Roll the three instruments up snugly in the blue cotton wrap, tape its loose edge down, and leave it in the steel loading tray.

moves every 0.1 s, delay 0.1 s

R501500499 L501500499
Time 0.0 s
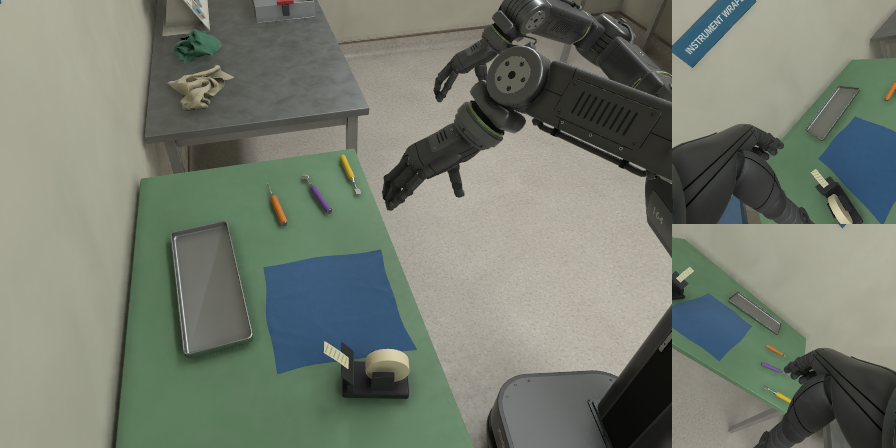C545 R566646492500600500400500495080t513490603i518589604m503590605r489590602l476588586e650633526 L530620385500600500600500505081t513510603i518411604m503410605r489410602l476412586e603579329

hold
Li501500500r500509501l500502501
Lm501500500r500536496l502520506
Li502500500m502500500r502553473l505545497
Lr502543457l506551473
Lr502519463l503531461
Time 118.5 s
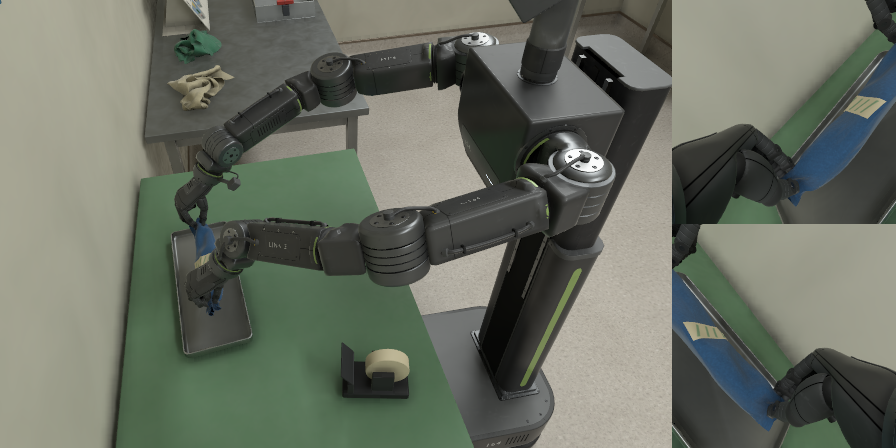C545 R416710459500600500411500454001t514528606i520543606m507542607r492536547l482535543e498649507 L433710404500600500599500512002t512471605i520457606m505456606r491464547l482465543e520641377

R499526499 L499526499
R501523500 L501522500500500500500
R501520500 L501520500
R501518500 L501518500
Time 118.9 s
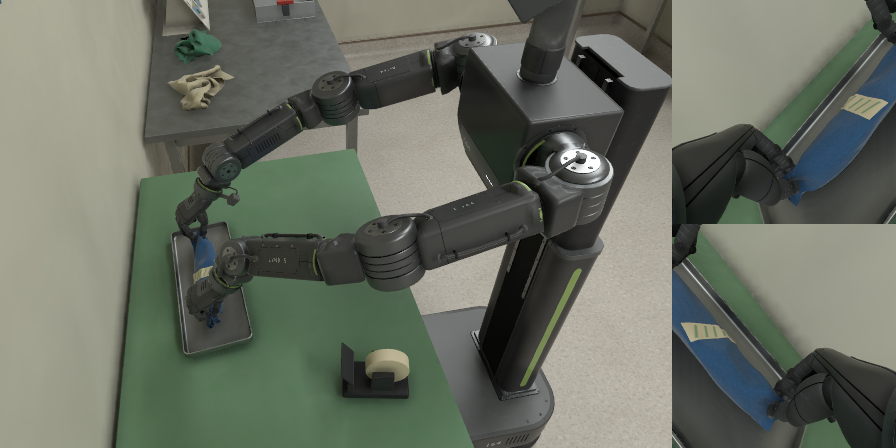C545 R415719459500600500411500454001t514528606i520543606m507542607r492536547l482535543e499655501 L432719404500600500599500512002t512471605i520457606m505456606r491464547l482465543e519647380

R502512500 L501512500
hold
hold
L502501500
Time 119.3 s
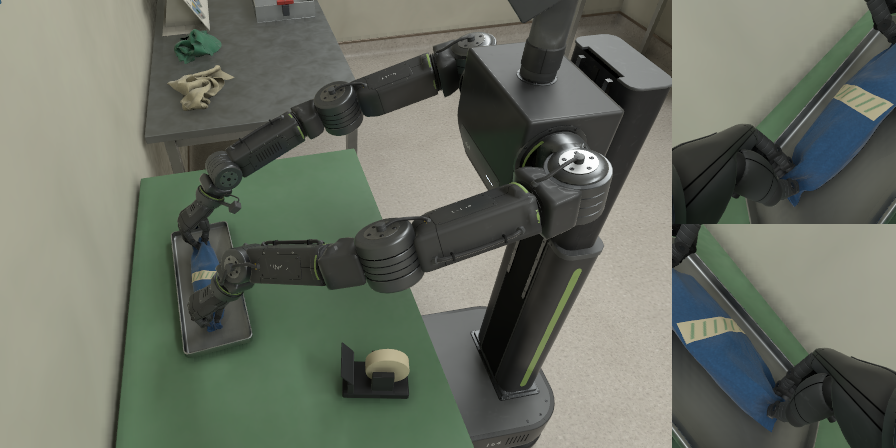C545 R415723459500600500411500454001t514528606i520543606m507542607r492536547l482535543e500656499 L432723404500600500599500512002t512471605i520457606m505456606r491464547l482465543e520649382

R501500500
hold
hold
hold
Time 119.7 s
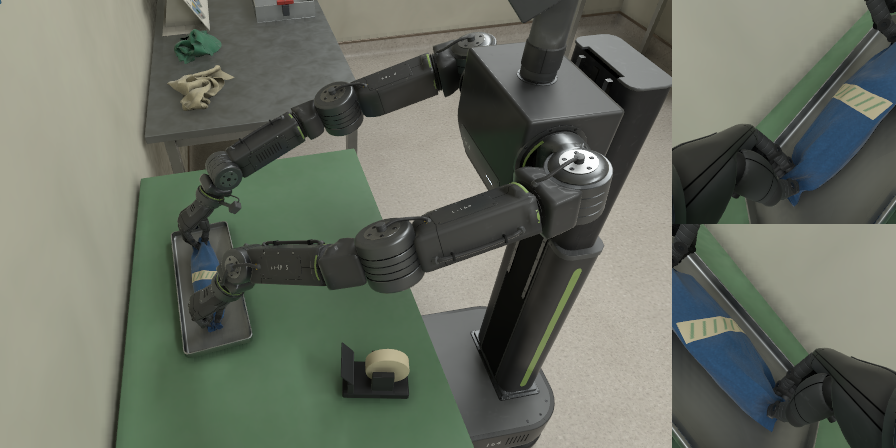C545 R415723459500600500411500454001t514528606i520543606m507542607r492536547l482535543e500656498 L432723404500600500599500512002t512471605i520457606m505456606r491464547l482465543e520649382

L501500500
hold
hold
L501500501
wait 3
Rt501520493 Lt502483494
Rt500511496i500500499m498498497r500500501l500500501 Lt501491497i500500499m500499498r500500501l500500501
Rt499493499i501515501m499515499r500499503l500499502 Lt501508500i500486501m500484500r501502506l500501502
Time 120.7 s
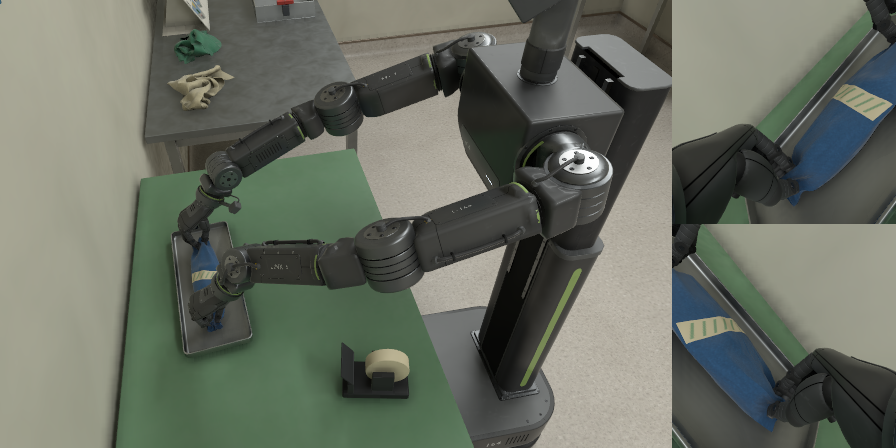C545 R415723459500600500411500454001t513529606i520543606m507542607r492536547l482535543e500656498 L432723404500600500599500512002t512471605i520457606m505456605r491464547l482465543e520649382

Rt499481499i500525500m500523499r500500505l501498506 Lt501520500i501478501m500476500r501502505l501502506
Rt499477500i500521500m499525499r500499504l500499504 Lt500523500i500477499m500477500r500501506l500501504
Rt500484499i499515499m499517499 Lt500515500i499484499
Rt500494499m499508499r500500502l500500501 Li499492499m500495500l500500501
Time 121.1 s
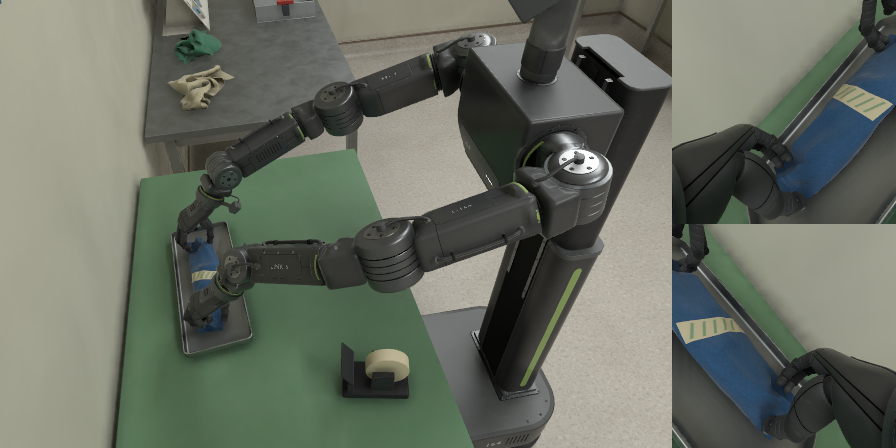C545 R415723459500600500411500454046t512509605i520568606m506568605r492534552l482534548e500656498 L432723404500600500599500512047t513490605i520432606m505430605r492466554l481466548e520649382

Rr500500502l500500501 Lr500500502
Rl500500501
Rr500500501l500500501 Ll500500501
Rr500499502l501499502
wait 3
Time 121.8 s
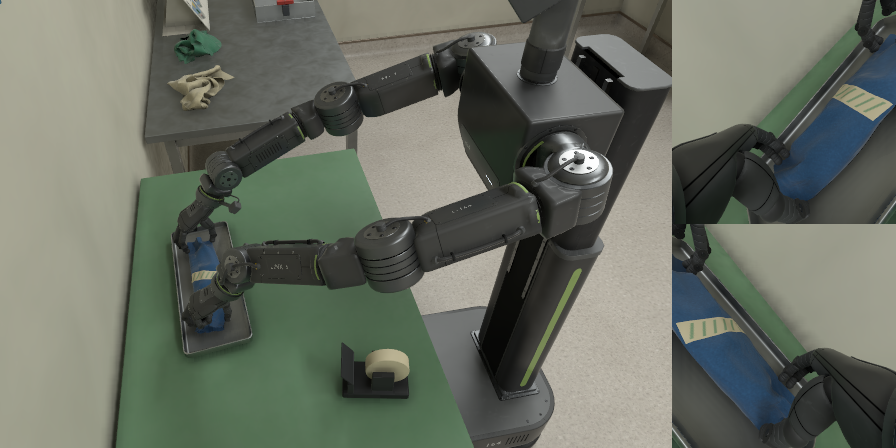C545 R415723459500600500411500454050t512508604i520571605m505571605r492534556l482533550e500656498 L432723404500600500599500512051t513492605i520429605m505429605r492466556l481466549e520649382

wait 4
L502499500
R502497500 L502497500
R502493500 L501493500
R502487501 L501488500
R502483500 L501483500e499486495
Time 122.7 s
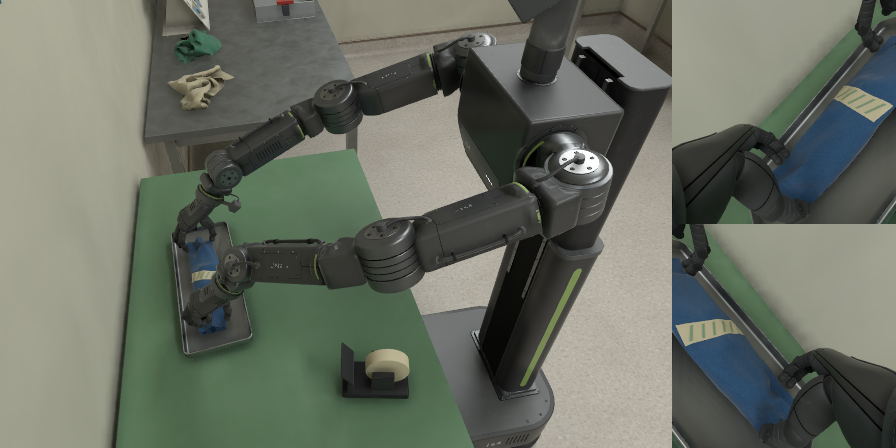C545 R415721459500600500411500454050t512508604i520571605m505571605r492534556l482533550e499655500 L432721404500600500599500512051t513492605i520429605m505429605r492466556l481466549e520648381

R501480501 L501480500
R501479500 L501479500
R501479500 L501479500
R502480500 L501481500
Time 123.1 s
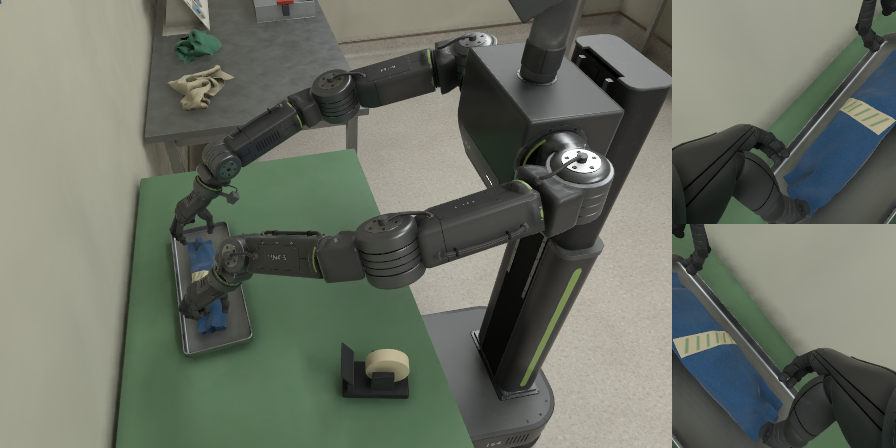C545 R415714459500600500411500454050t512508604i520571605m505571605r492534556l482533550e498651505 L432714404500600500599500512051t513492605i520429605m505429605r492466556l481466549e519642378

R502487500 L502487501
R502493500
L501498500
hold
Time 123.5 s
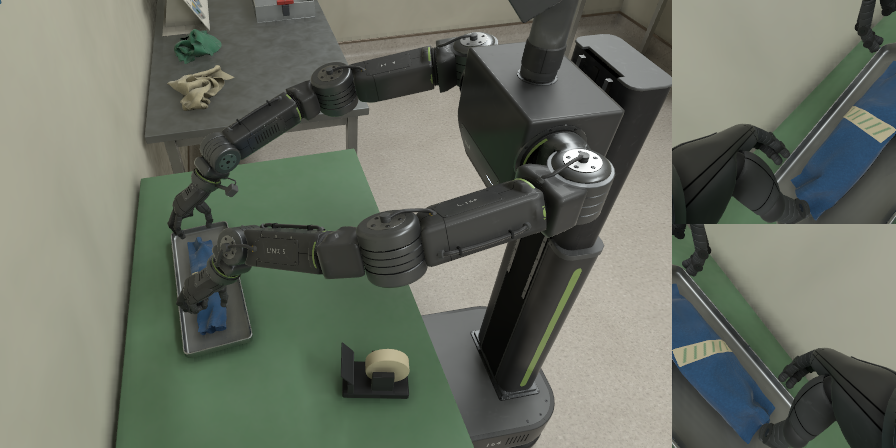C545 R415711459500600500411500454050t512508604i520571605m505571605r492534556l482533550e498649507 L432711404500600500599500512051t513492605i520429605m505429605r492466556l481466549e520640377

hold
R504482501e498486510 L505482501
R509464503e497474524 L509464501
R516450508 L517450497
